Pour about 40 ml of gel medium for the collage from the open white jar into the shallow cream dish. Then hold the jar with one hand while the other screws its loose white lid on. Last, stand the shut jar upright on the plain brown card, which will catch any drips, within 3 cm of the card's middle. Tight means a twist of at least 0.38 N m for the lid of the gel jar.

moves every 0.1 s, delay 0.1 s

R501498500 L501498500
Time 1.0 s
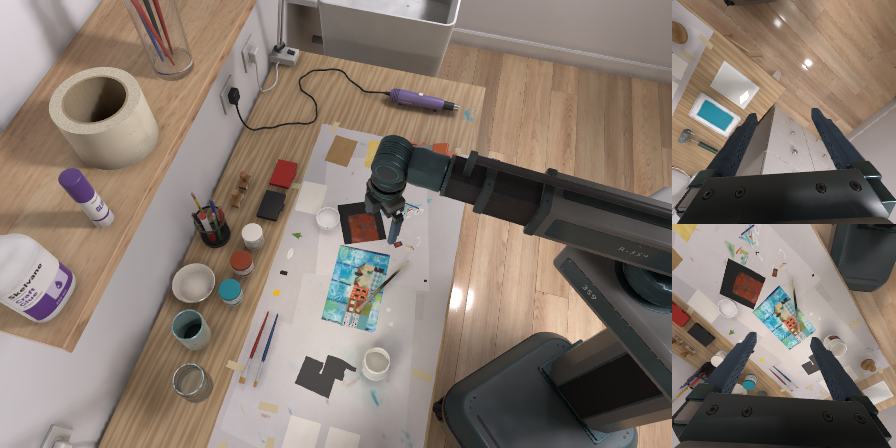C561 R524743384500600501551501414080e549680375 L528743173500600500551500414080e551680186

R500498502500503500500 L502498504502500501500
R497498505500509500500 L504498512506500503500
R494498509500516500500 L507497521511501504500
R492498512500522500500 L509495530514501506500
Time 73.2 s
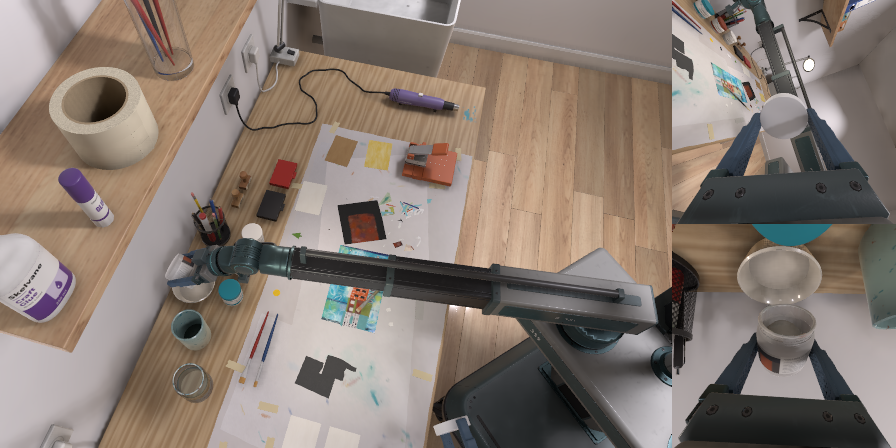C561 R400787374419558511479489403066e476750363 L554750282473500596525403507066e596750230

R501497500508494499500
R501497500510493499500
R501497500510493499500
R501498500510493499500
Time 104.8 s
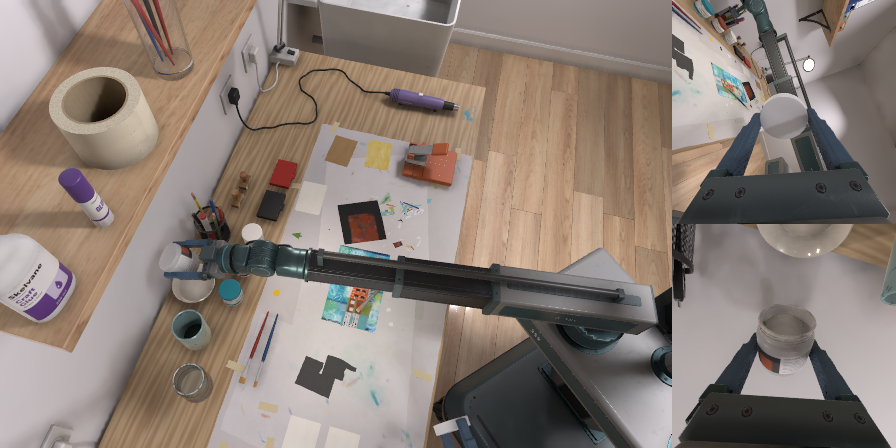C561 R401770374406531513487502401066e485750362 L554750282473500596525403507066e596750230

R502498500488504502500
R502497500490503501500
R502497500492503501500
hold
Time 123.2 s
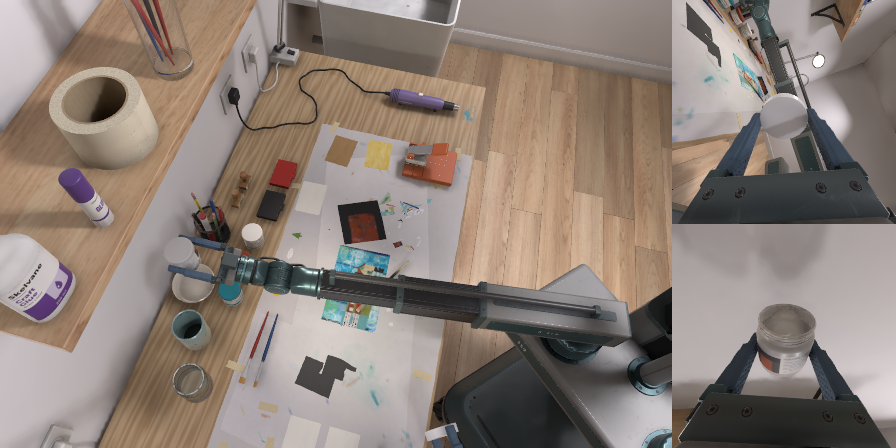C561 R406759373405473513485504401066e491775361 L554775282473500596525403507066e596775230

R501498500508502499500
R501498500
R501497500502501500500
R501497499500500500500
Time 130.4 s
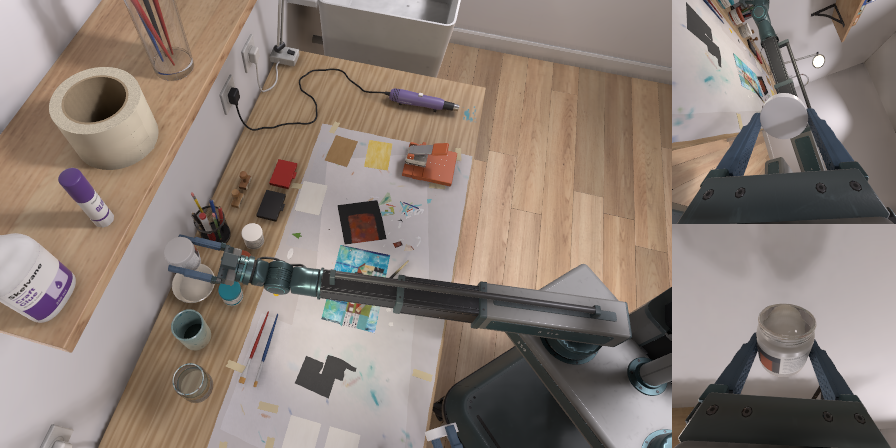C561 R406758373405472513485505401066e491775361 L554775282473500596525403507066e596775230

R502498500506502499500
hold
R501497500501500500500
R501497500498499501500
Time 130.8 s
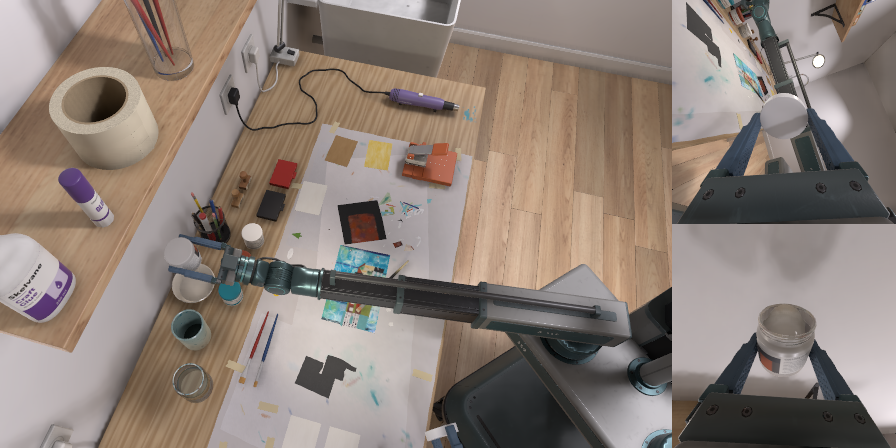C561 R406759373405473513484511402066e492775361 L554775282473500596525403507066e596775230

R501497500496498501500
R501497499493498501500
R501497500491498501500
R501497499491497501500
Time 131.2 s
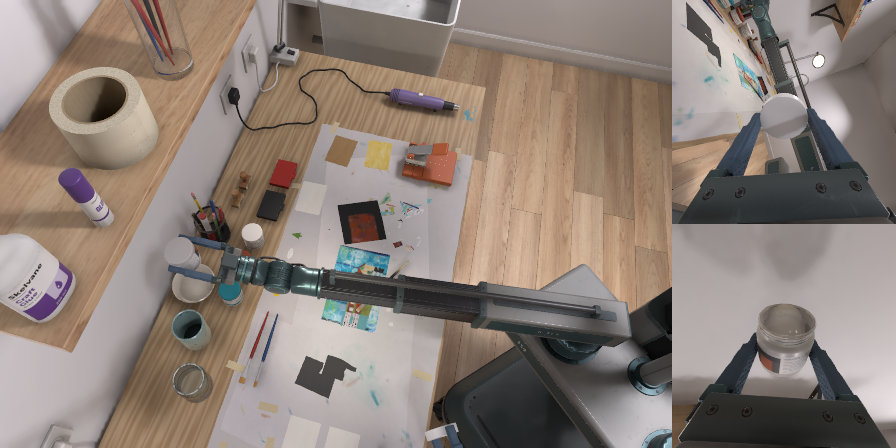C561 R406758373405472513486502401066e491775361 L554775282473500596525403507066e596775230

R502497500491497501500
R502497500492498501500
R501497500493499501500
hold
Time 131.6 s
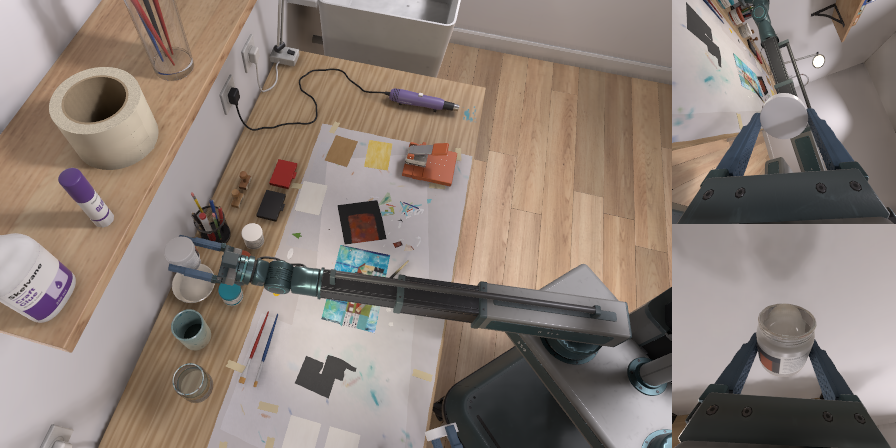C561 R406758373405472513489490401066e491775361 L554775282473500596525403507066e596775230

hold
R502498499503500500500
R502498499505501499500
R502497500507502499500
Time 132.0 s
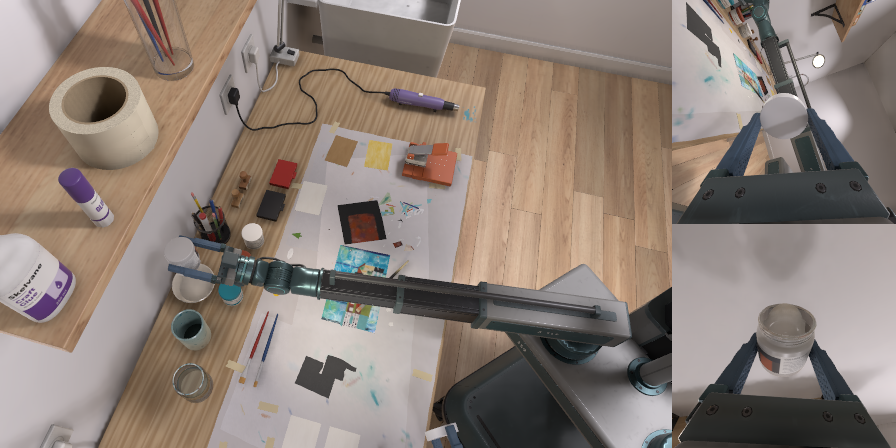C561 R406759373405473513489493401066e492775361 L554775282473500596525403507066e596775230

R501497500509502499500
R501497500509503499500
R501498500509503499500
R501497499508502499500
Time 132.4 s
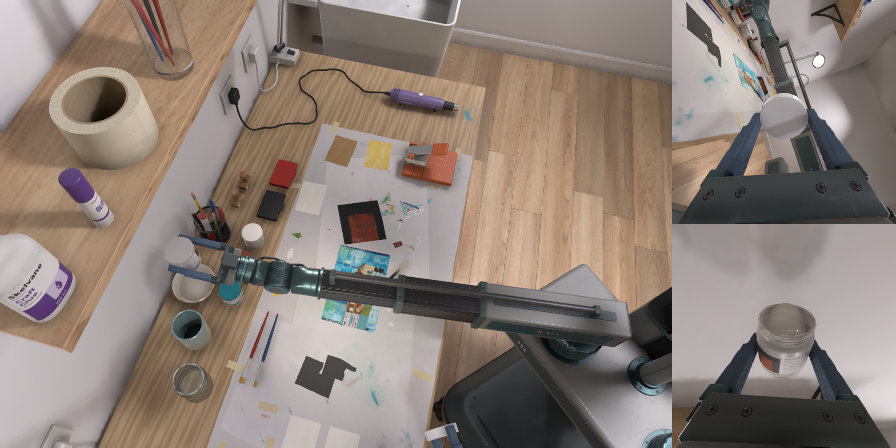C561 R406758373405472513485505401066e491775361 L554775282473500596525403507066e596775230

R501497500507502499500
hold
R502498499501500500500
R502497499498499500500
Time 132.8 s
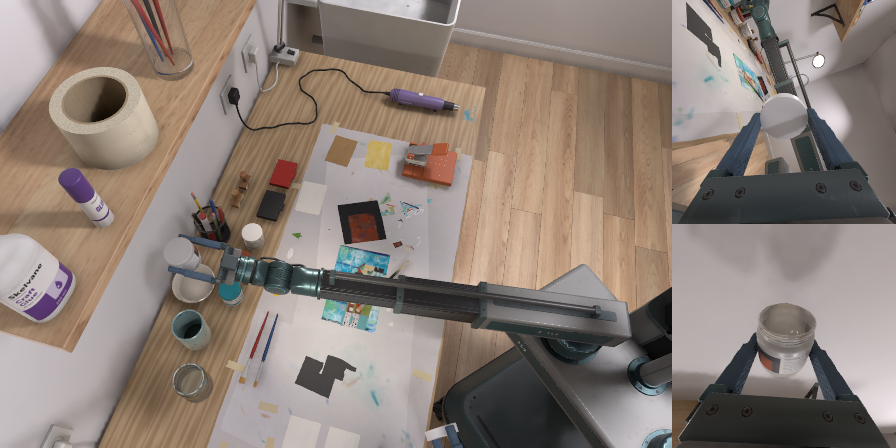C561 R406759373405473513484511402066e491775361 L554775282473500596525403507066e596775230

R501497500495499501500
R501497500493498501500
R501497500492497501500
R502497500494498501500
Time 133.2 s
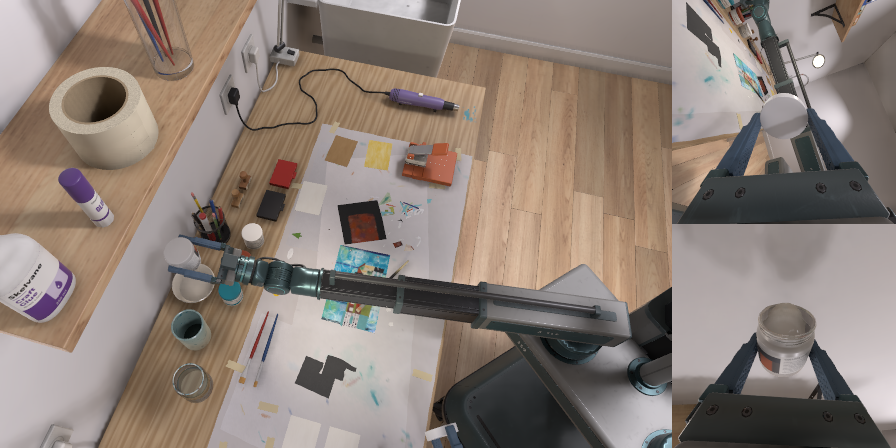C561 R406758373405472512486503401066e491775361 L554775282473500596525403507066e596775230

hold
hold
hold
hold
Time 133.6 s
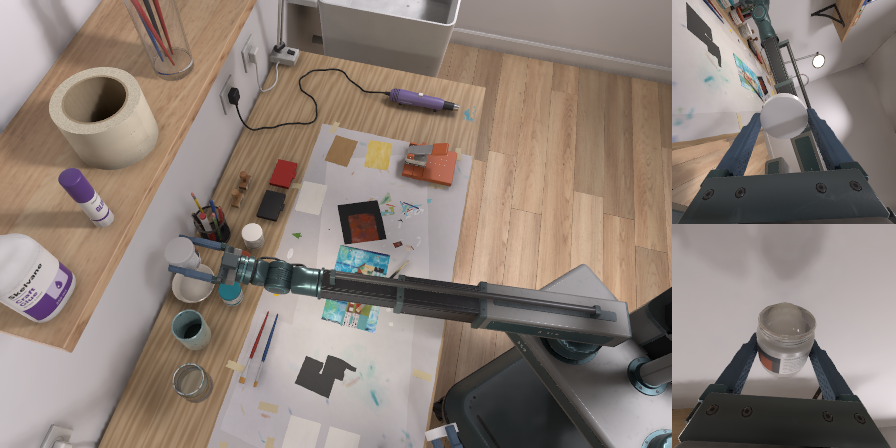C561 R406758373405472513487500401066e492775361 L554775282473500596525403507066e596775230

R501498500
hold
hold
hold
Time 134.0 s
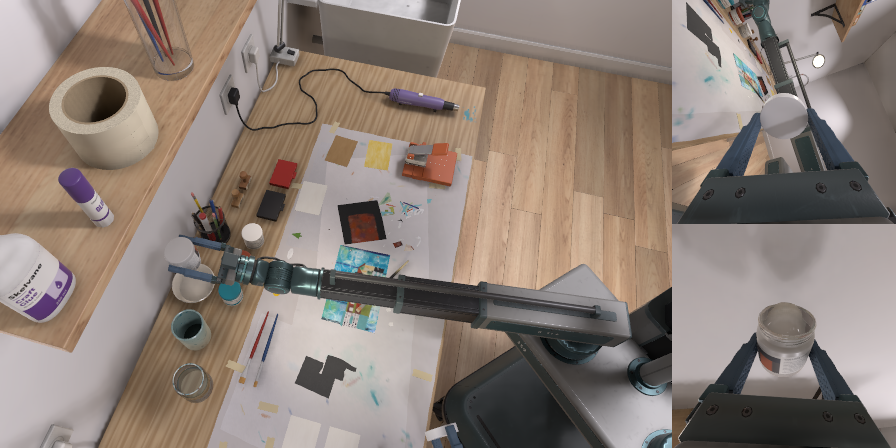C561 R406759373405473513487500401066e491775361 L554775282473500596525403507066e596775230

R501497500497499501500
R501497500494498501500
R501497500493498501500
R502497499495499501500
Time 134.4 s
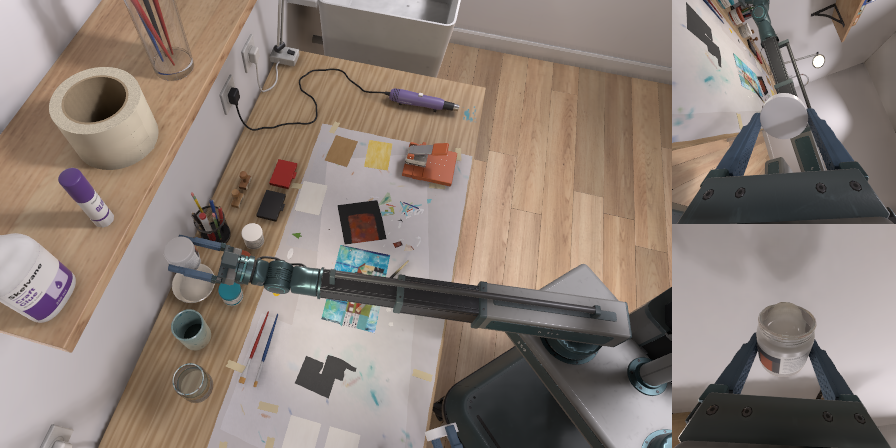C561 R406758373405472512489494401066e491775362 L554775282473500596525403507066e596775230

R502497499497499501500
R501498499499500500500
R501498500502501500500
R501497500504501500500
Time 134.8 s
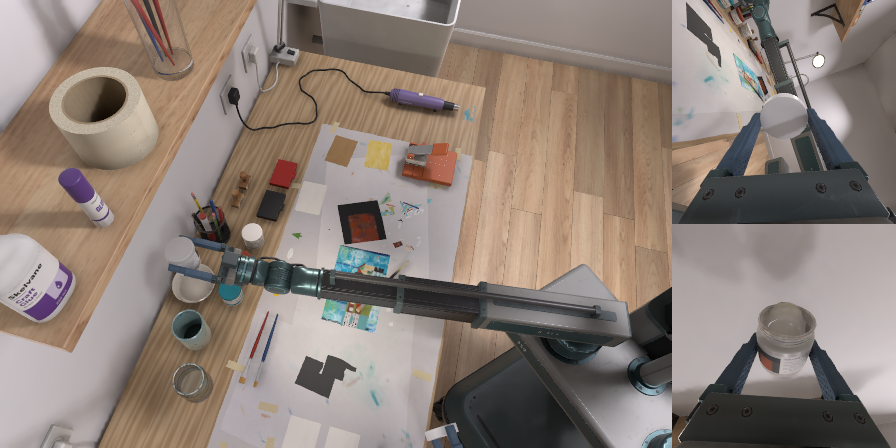C561 R406759373405473513489492401066e491775361 L554775282473500596525403507066e596775230

R502497500506501499500
R501498500507502499500
R501498500508503499500
R501497499508502499500
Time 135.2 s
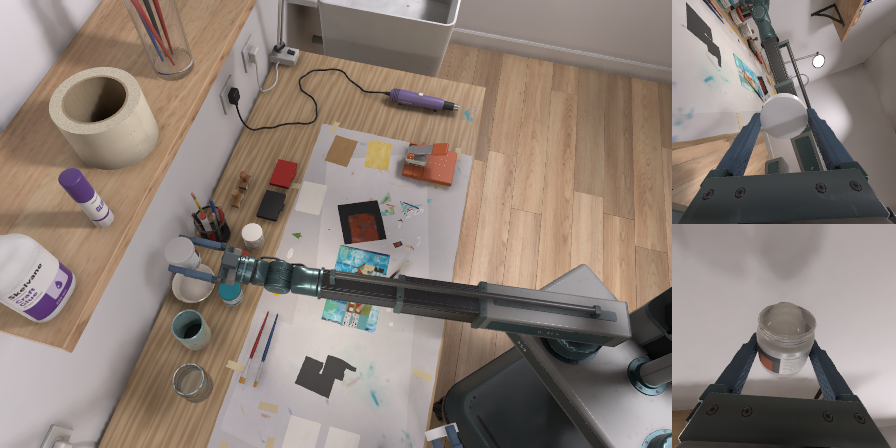C561 R406759373405473513486502401066e491775361 L554775282473500596525403507066e596775230

R502497499507502499500
R502497500506502499500
hold
hold
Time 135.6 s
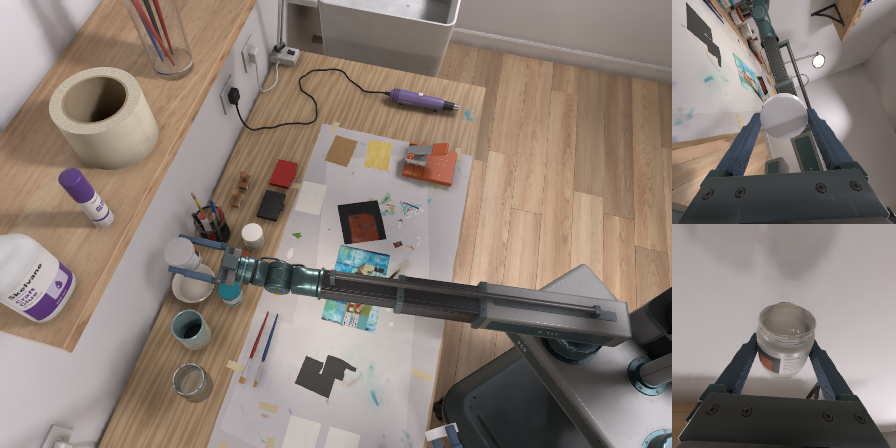C561 R406759373405473513484510402066e492775361 L554775282473500596525403507066e596775230

R501497500498499500500
R501497500496499501500
R501497500494498501500
R501497499492498501500
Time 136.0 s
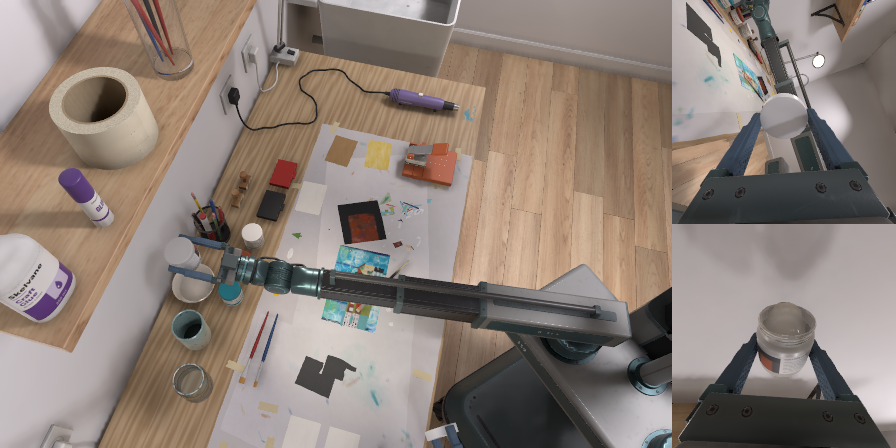C561 R406758373405472513485505401066e491775361 L554775282473500596525403507066e596775230

R501497500492498501500
R501497499492498501500
R502497500493498501500
R502497499495498501500
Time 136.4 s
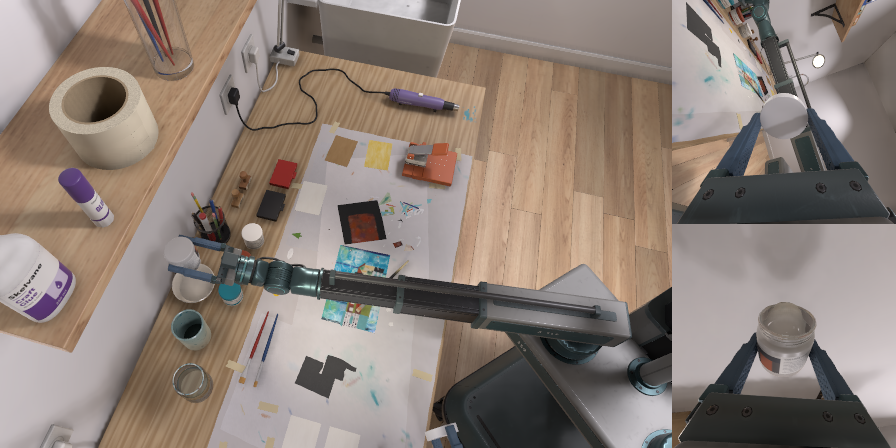C561 R406758373405472513488493401066e491775361 L554775282473500596525403507066e596775230

R501498500497499500500
R501498500499500500500
R501497500502500500500
R501497499504501500500
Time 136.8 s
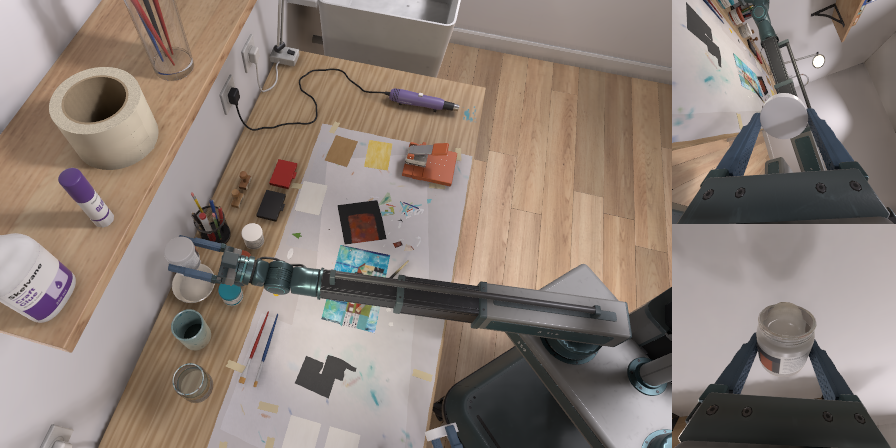C561 R406758373405472513489492401066e491775361 L554775282473500596525403507066e596775230

R501497500506502499500
R502498499508502499500
R502497500508502499500
R501497500508502499500
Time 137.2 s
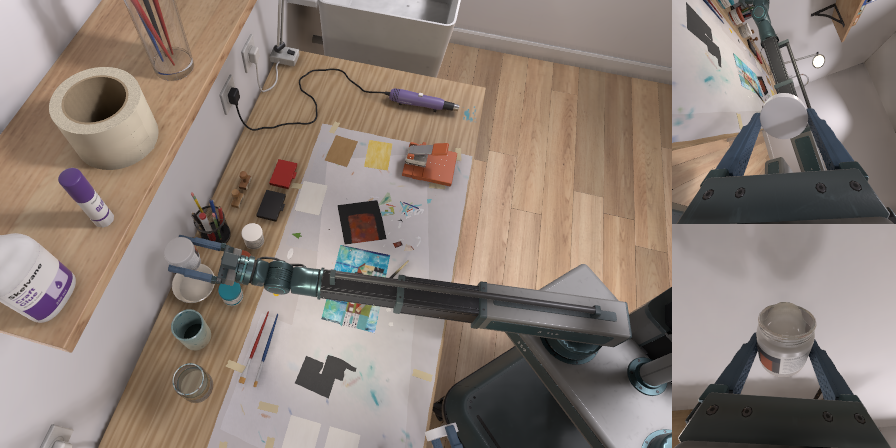C561 R406758373405472512487502401066e492775361 L554775282473500596525403507066e596775230

R501497500507502499500
R501498500506502499500
hold
hold
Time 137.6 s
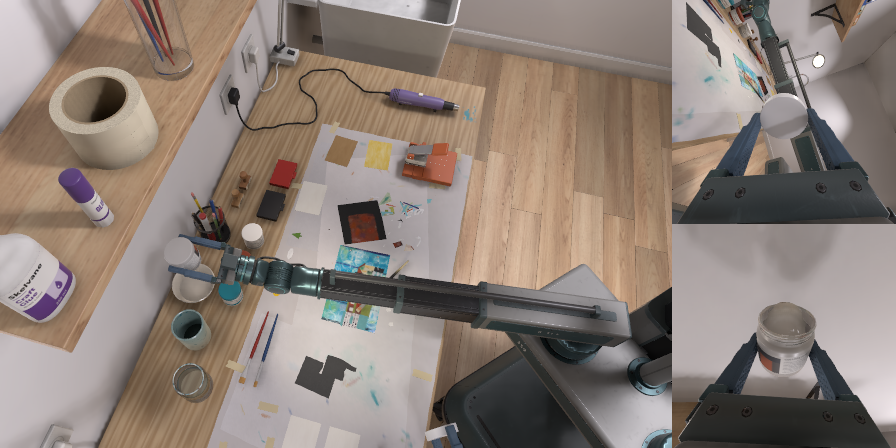C561 R406759373405473513484510402066e491775361 L554775282473500596525403507066e596775230

R502497499498499501500
R502497499496499501500
R501497500494498501500
R501497500492498501500
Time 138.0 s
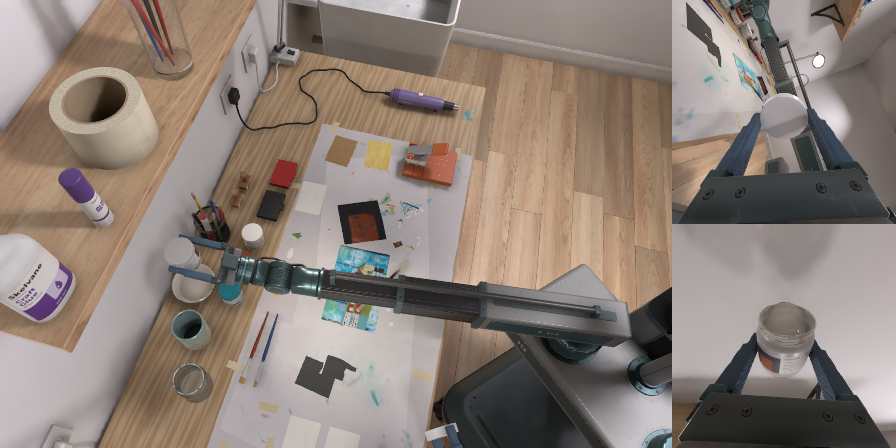C561 R406758373405473513486505401066e491775361 L554775282473500596525403507066e596775230

R501497500492498501500
R501497499492498501500
R501497500493498501500
R502497500495498501500
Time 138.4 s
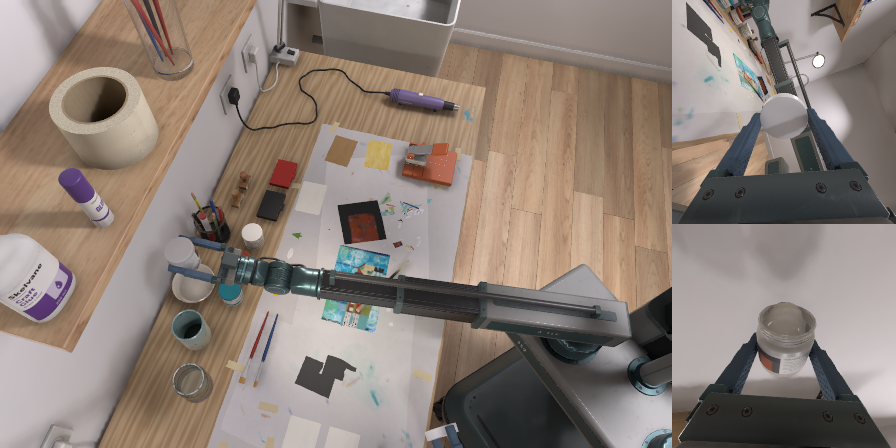C561 R406758373405472513489493401066e491775361 L554775282473500596525403507066e596775230

R502497500497499501500
R501498500499500500500
R501498499502501500500
R501497499504501500500
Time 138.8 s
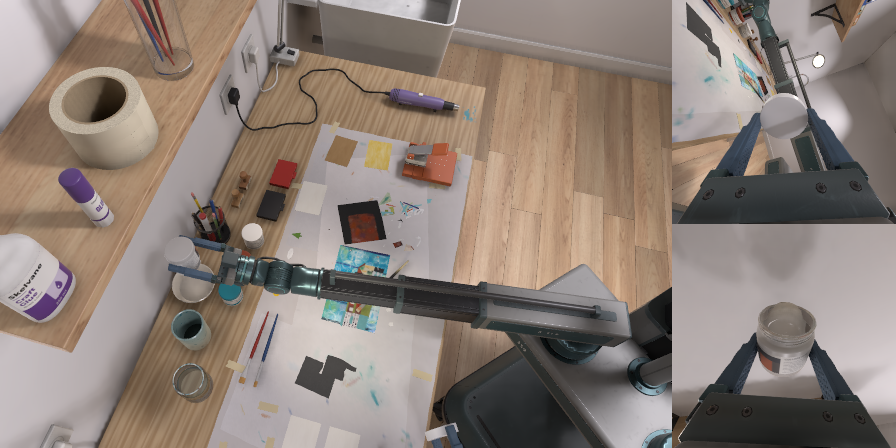C561 R406759373405473513489492401066e491775361 L554775282473500596525403507066e596775230

R502497500506501499500
R501498500508502499500
R501498500508503499500
R501497499508502499500
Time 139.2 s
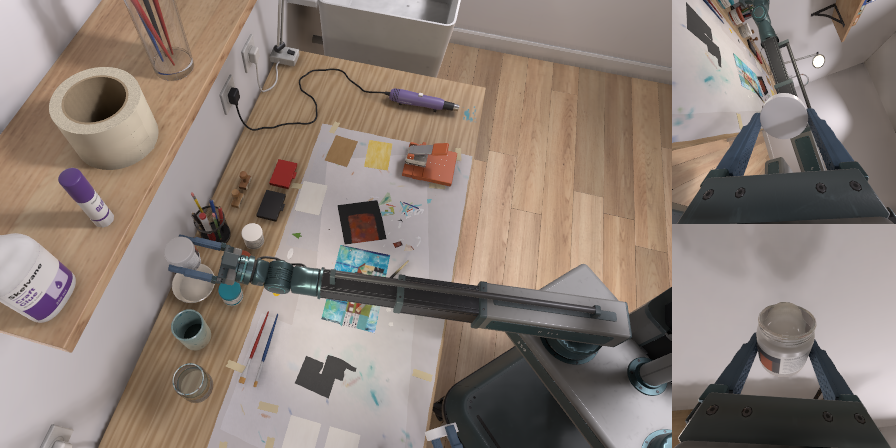C561 R406759373405473513486502401066e491775361 L554775282473500596525403507066e596775230

R502497500507502499500
R502497500505502499500
R501497499503501500500
R501497500501500500500
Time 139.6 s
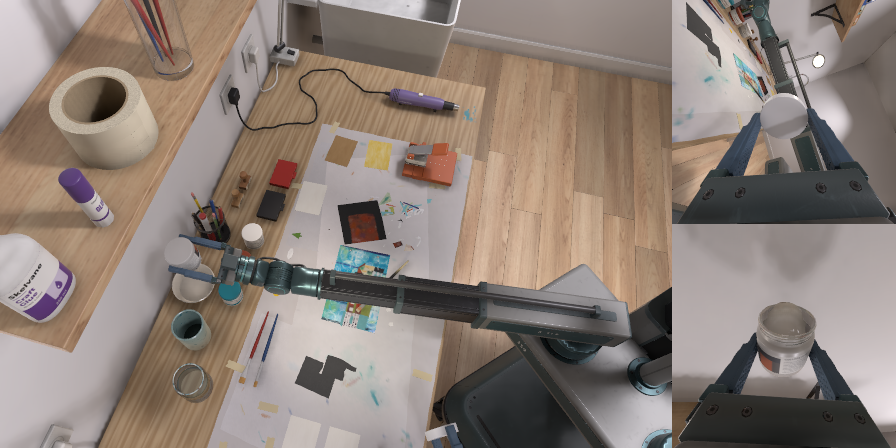C561 R406758373405472513484510402066e491775361 L554775282473500596525403507066e596775230

R501497500498499500500
R501498500496499501500
R501497499494498501500
R502497500493498501500
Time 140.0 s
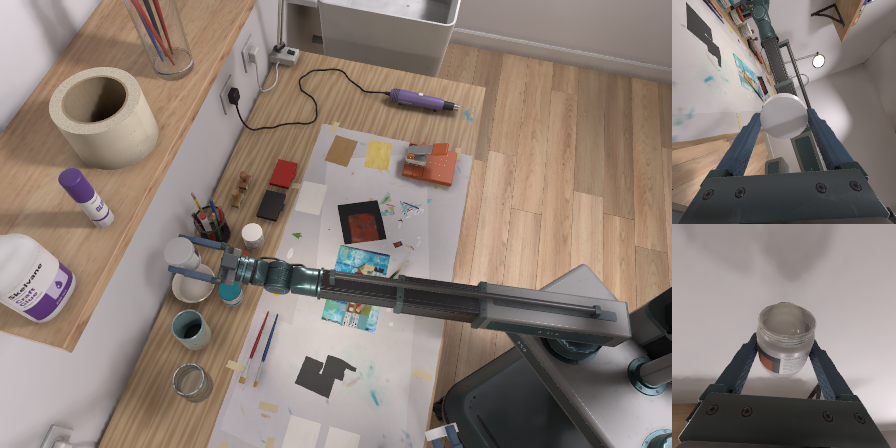C561 R406758373405472513486505401066e491775361 L554775282473500596525403507066e596775230

R502497500
hold
hold
R501498500496499501500
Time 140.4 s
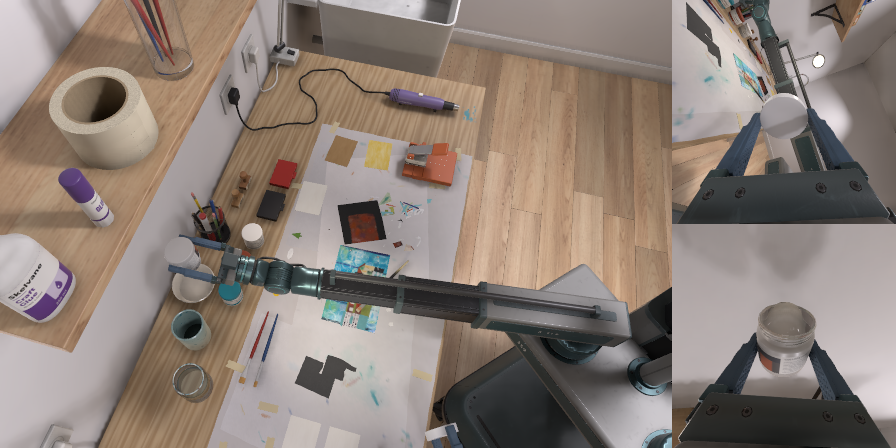C561 R406758373405472513487501401066e492775361 L554775282473500596525403507066e596775230

R501498500493498501500
R501497500493498501500
R501497500495498501500
hold
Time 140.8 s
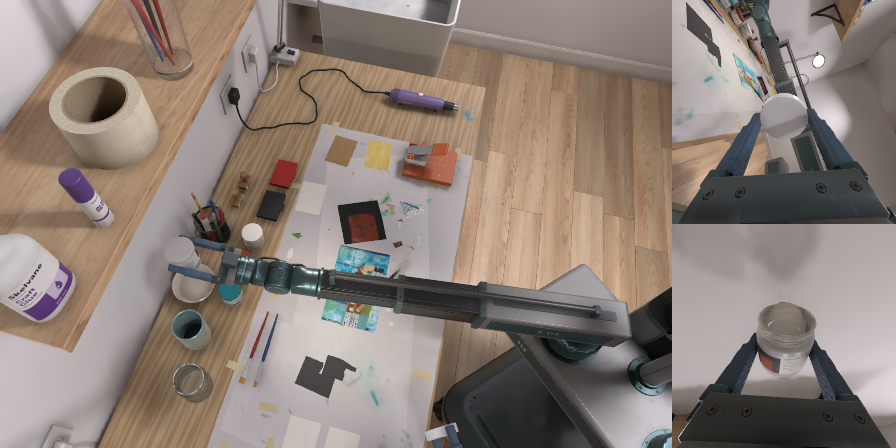C561 R406758373405472513489492401066e491775362 L554775282473500596525403507066e596775230

hold
R502497499502501500500
R502497499504501500500
R501498499506502499500
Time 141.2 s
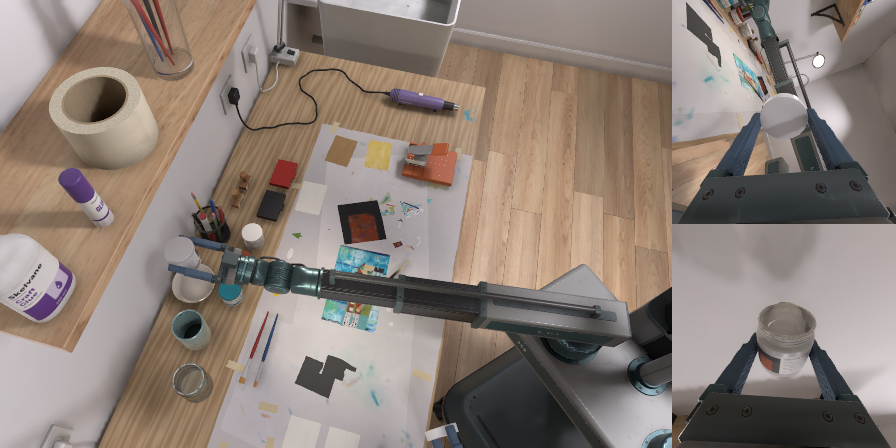C561 R406758373405472512489494401066e492775361 L554775282473500596525403507066e596775230

R501498500507502499500
R501497500508502499500
R502497500508502499500
R501497500507502499500
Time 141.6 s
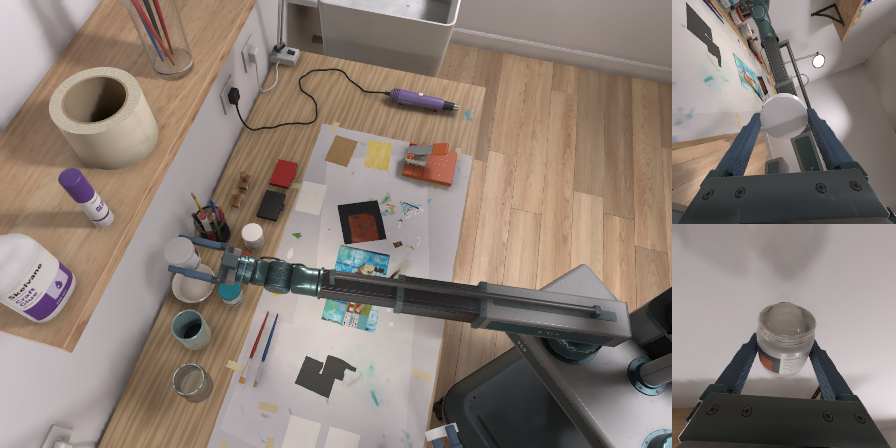C561 R406758373405472512486505401066e492775362 L554775282473500596525403507066e596775230

R501497500505502499500
R501497500503501500500
hold
R502498499498500500500
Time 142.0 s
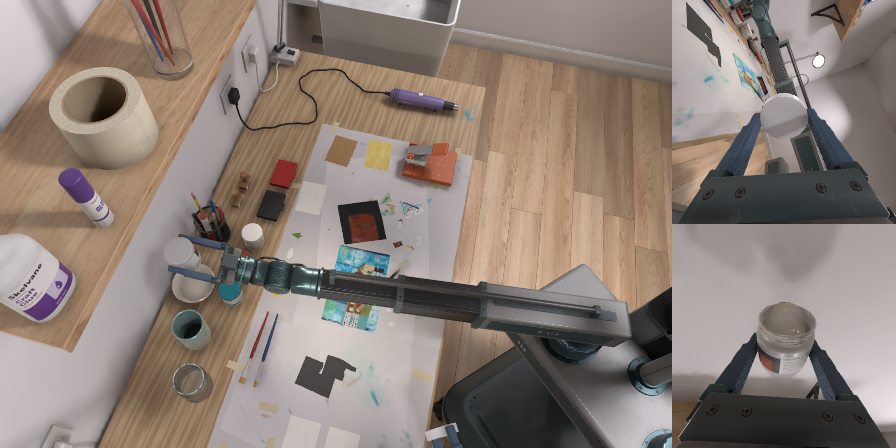C561 R406758373405472512484510402066e491775362 L554775282473500596525403507066e596775230

R502498499496499501500
R501497499494498501500
R501497500493498501500
R501497500492498501500
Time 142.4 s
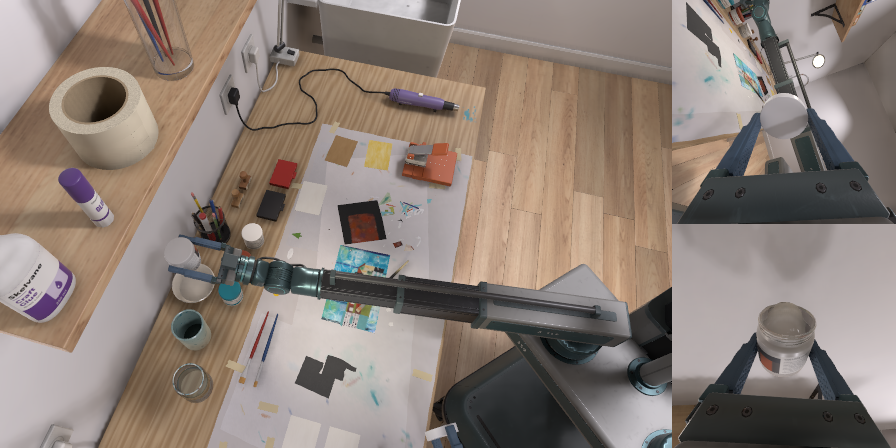C561 R406758373405472513486502401066e491775361 L554775282473500596525403507066e596775230

R501497500492498501500
R501497500493498501500
R502497500494498501500
hold
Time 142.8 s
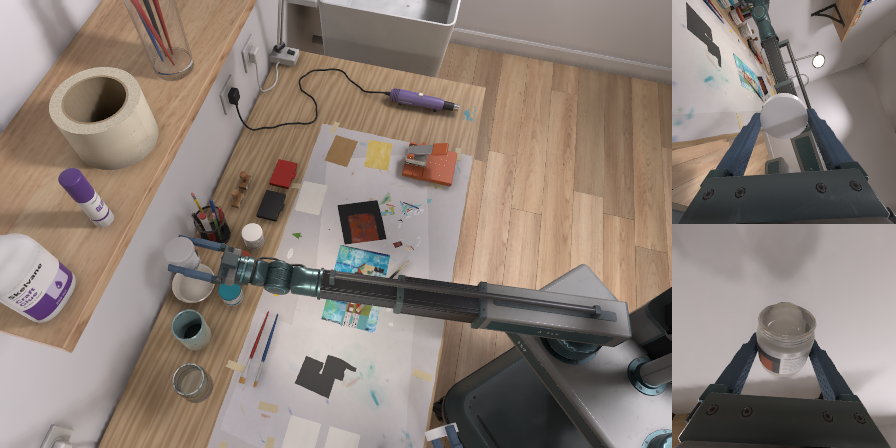C561 R406758373405472513489492401066e491775361 L554775282473500596525403507066e596775230

hold
R501498499502501500500
R501498499504501499500
R501498499506502499500
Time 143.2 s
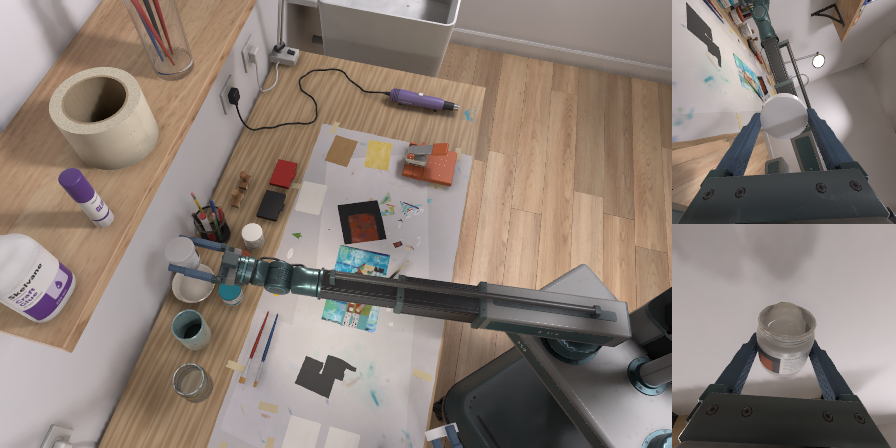C561 R406759373405473513489493401066e492775361 L554775282473500596525403507066e596775230

R501497500508502499500
R501497500508502499500
R501497500508502499500
R501497500507502499500
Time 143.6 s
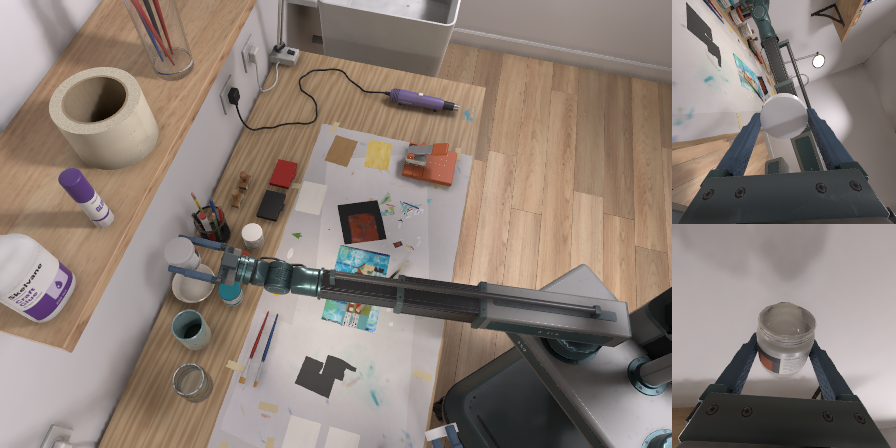C561 R406759373405473513486504401066e491775361 L554775282473500596525403507066e596775230

R502497500506502499500
hold
hold
R501497499498499500500
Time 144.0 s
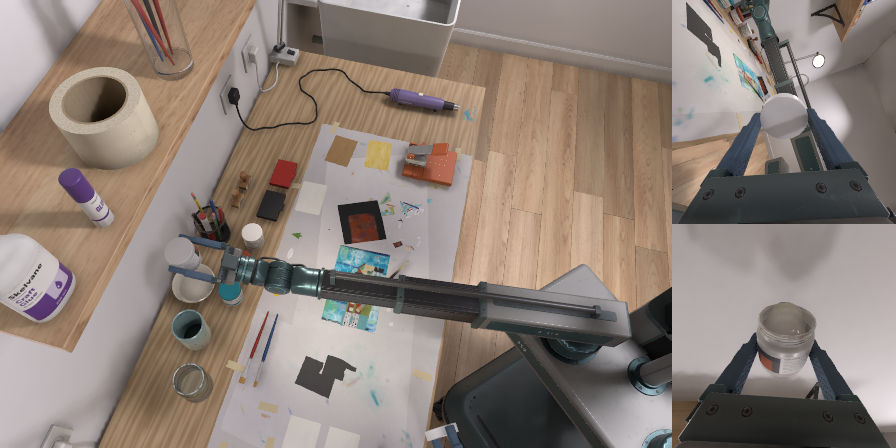C561 R406758373405473513484510402066e492775361 L554775282473500596525403507066e596775230

R501497499496498501500
R501497500494498501500
R501497500492498501500
R501498500492498501500
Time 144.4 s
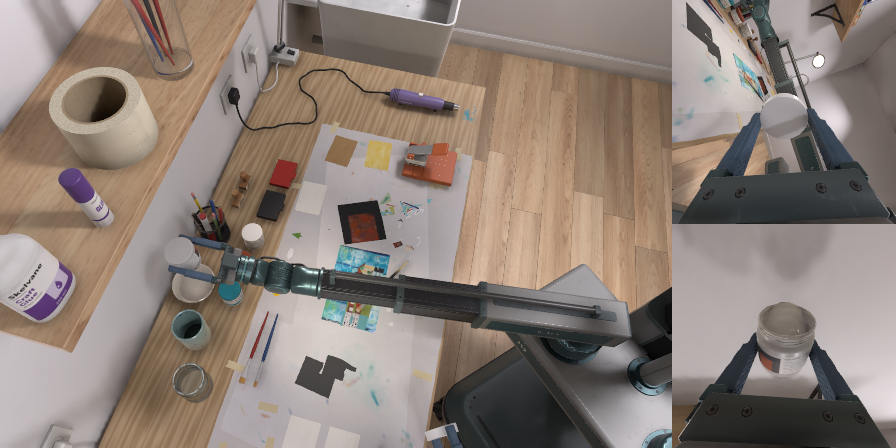C561 R406758373405472513487502401066e492775361 L554775282473500596525403507066e596775230

R501498499492498501500
R501497500493498501500
R501497500495498501500
R502497500497499501500
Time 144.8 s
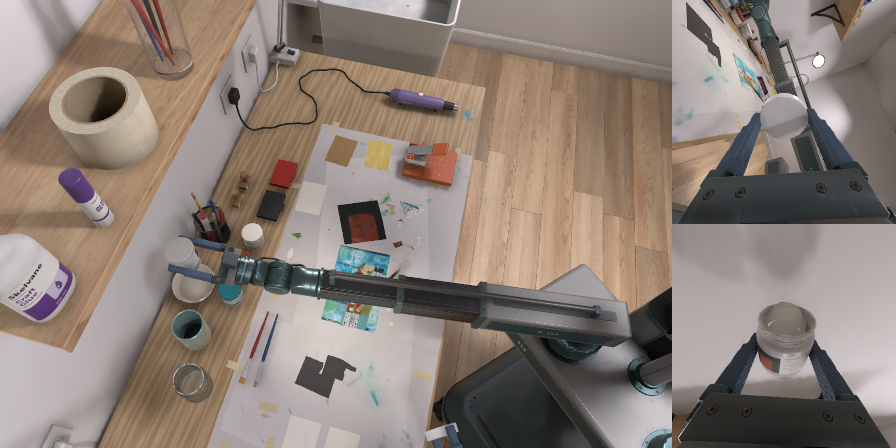C561 R406758373405472512489492401066e491775362 L554775282473500596525403507066e596775230

R502497500499500500500
R501497499502501500500
R501498499504501499500
R501498499506502499500
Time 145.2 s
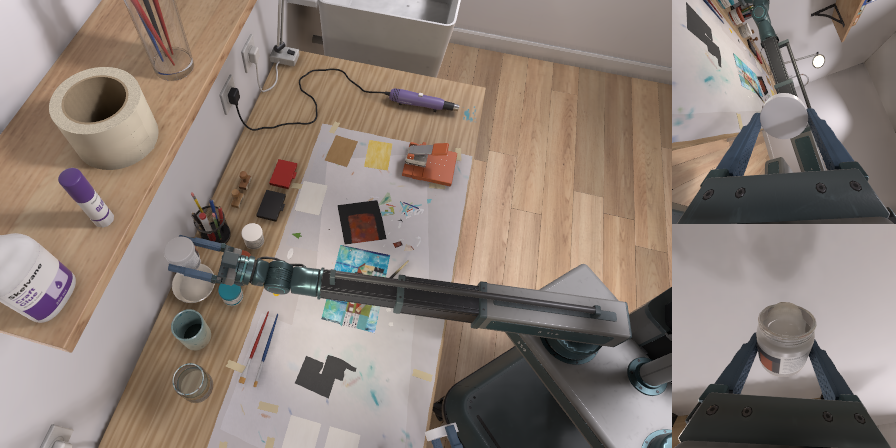C561 R406759373405473513489493401066e491775361 L554775282473500596525403507066e596775230

R502497500508502499500
R501497500508502499500
R501497500508502499500
R501497500507502499500
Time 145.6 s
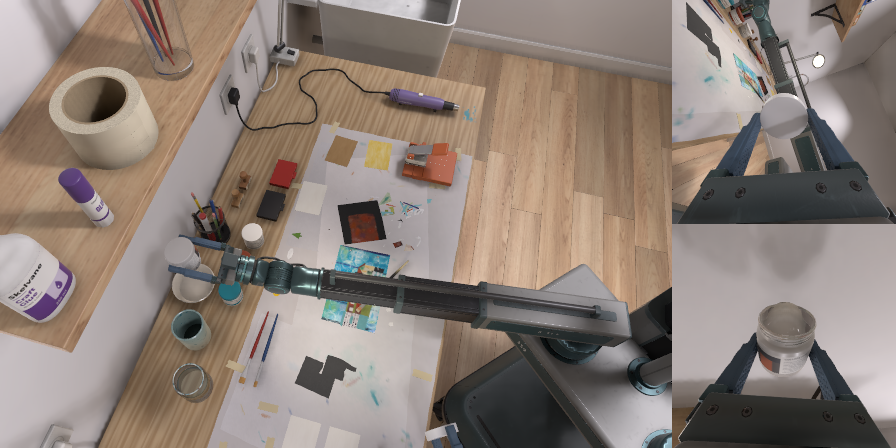C561 R406759373405473512486505401066e491775361 L554775282473500596525403507066e596775230

R502497500506502499500
hold
hold
R501497499498499500500
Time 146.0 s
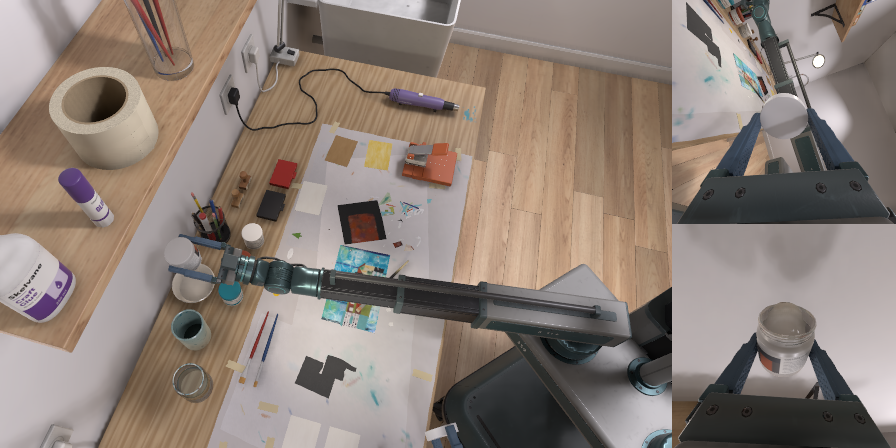C561 R406759373405473513484510402066e492775361 L554775282473500596525403507066e596775230

R501497499496499501500
R501497500494498501500
R501497500493498501500
R501498500495499501500
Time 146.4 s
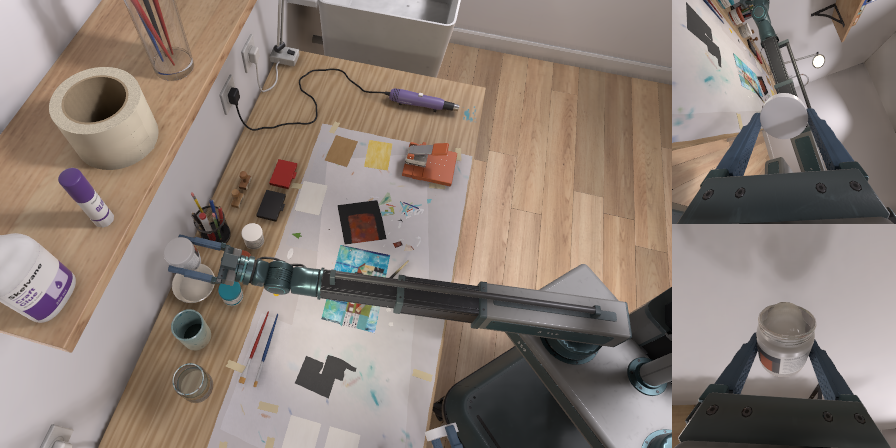C561 R406758373405472513486502401066e491775362 L554775282473500596525403507066e596775230

hold
hold
R502497500
hold
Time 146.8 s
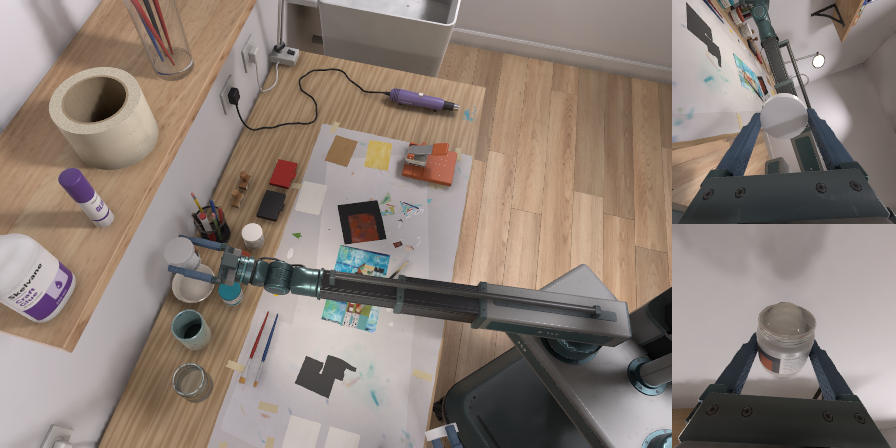C561 R406758373405472513486500401066e491775361 L554775282473500596525403507066e596775230

hold
R501498500497499501500
R501498500493498501500
R501497500493498501500
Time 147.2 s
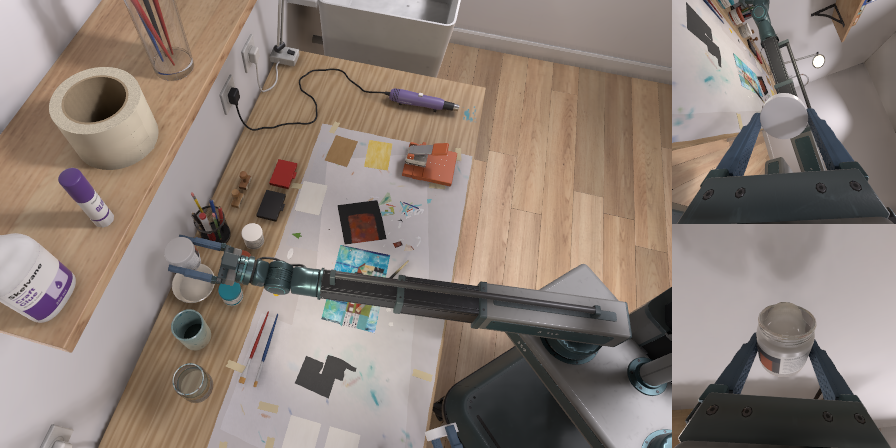C561 R406759373405473513488496401066e491775361 L554775282473500596525403507066e596775230

R501497499495498501500
hold
hold
R502497500501501500500
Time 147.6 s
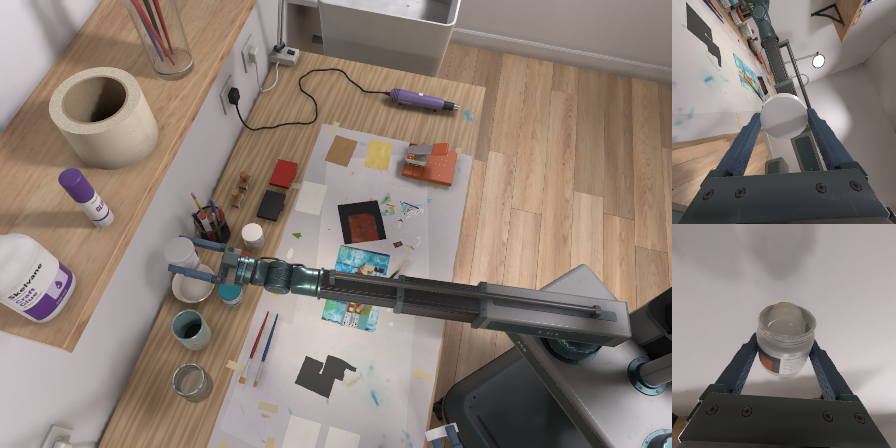C561 R406758373405472512490491401066e491775361 L554775282473500596525403507066e596775230

R502498500504501500500
R501498500506502499500
R501498500507502499500
R501497499508502499500
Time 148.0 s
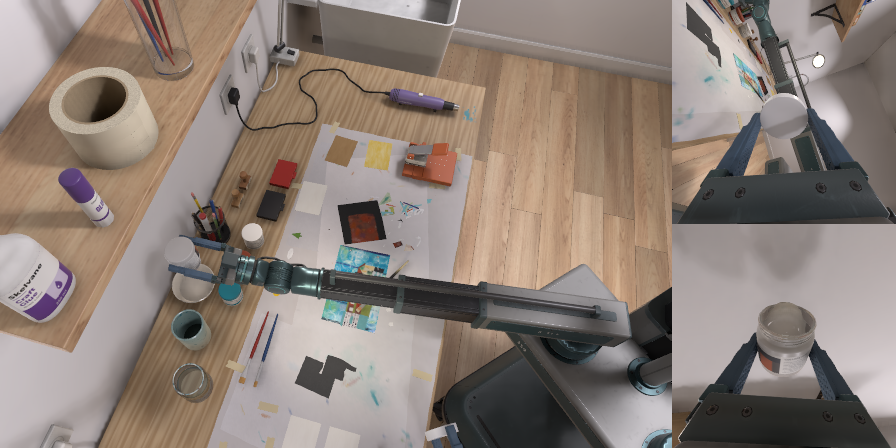C561 R406759373405473513487499401066e491775361 L554775282473500596525403507066e596775230

R501497500508502499500
R501497500507502499500
R501497500506502499500
hold
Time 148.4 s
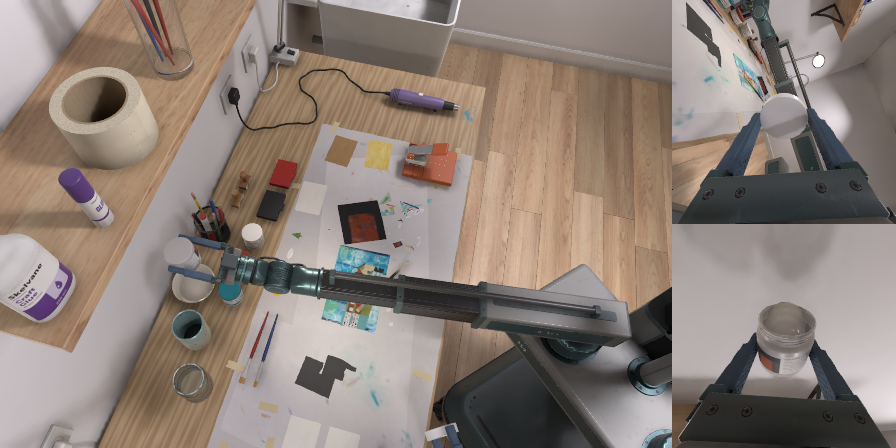C561 R406759373405473513484509402066e491775361 L554775282473500596525403507066e596775230

hold
R502497499498499500500
R502497499496499501500
R502497500494498501500
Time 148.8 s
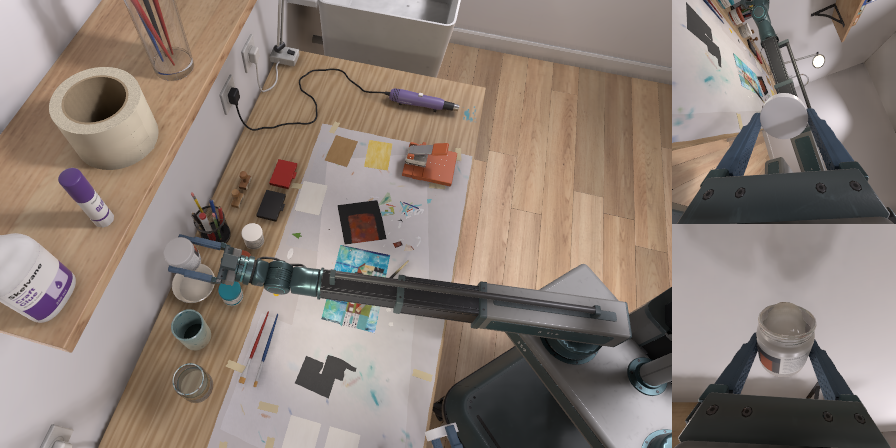C561 R406758373405472513485507401066e492775361 L554775282473500596525403507066e596775230

R501497500493498501500
R501498500492498501500
R501498499492498501500
R501497500493498501500
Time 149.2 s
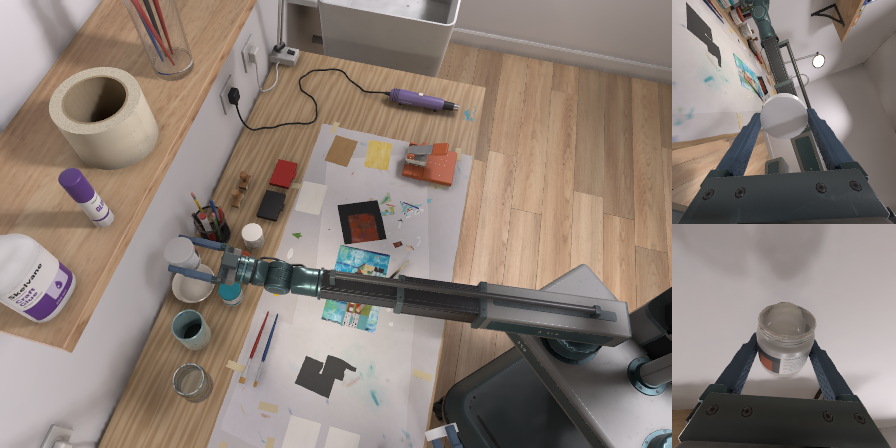C561 R406759373405473513488496401066e491775361 L554775282473500596525403507066e596775230

R501497500494498501500
hold
hold
R502497500502501500500
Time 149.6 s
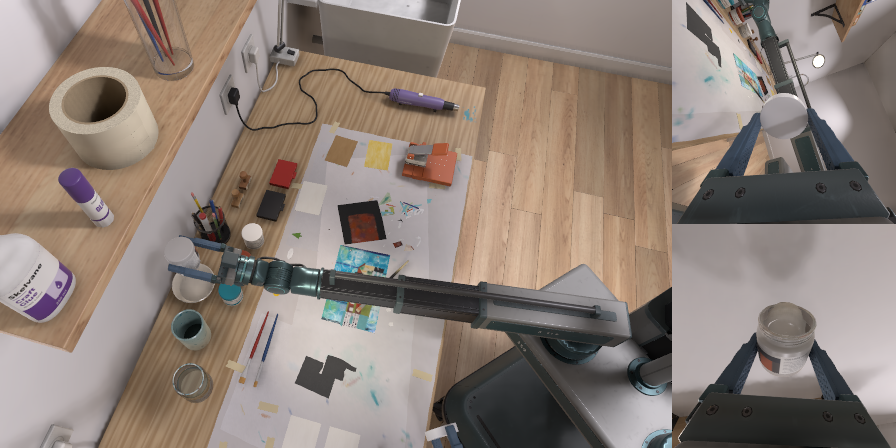C561 R406758373405472513490491401066e491775361 L554775282473500596525403507066e596775230

R502497500504501500500
R501497499506502499500
R501498500508502499500
R501498499508502499500
